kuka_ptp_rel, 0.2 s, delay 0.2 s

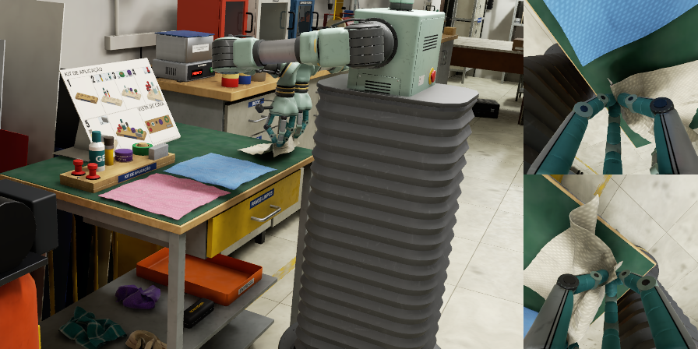R joints 64 48 -82 121 -146 108 31, 396 -210 859, 0 0 -100, -99 -12 0, 0, tips 0 -12 145, 5 3 143, -6 4 144. L joints 81 9 -102 112 -133 97 76, 361 -29 874, 0 0 -100, 100 0 0, 6, tips 0 20 144, 6 4 147, -4 5 147. Torso joints 403. Base. Camera -467 1701 1382, 44 -85 -31, -88 -47 6

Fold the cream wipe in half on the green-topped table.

R: PTP_REL {A1 2.86, A2 -0.63, A3 0.40, A4 -1.18, A5 1.52, A6 2.23, A7 -0.81}
R: GRIP(0.0)
L: PTP_REL {A1 1.94, A2 0.17, A3 1.15, A4 -2.14, A5 2.38, A6 0.55, A7 -2.97}
L: GRIP(22.2)
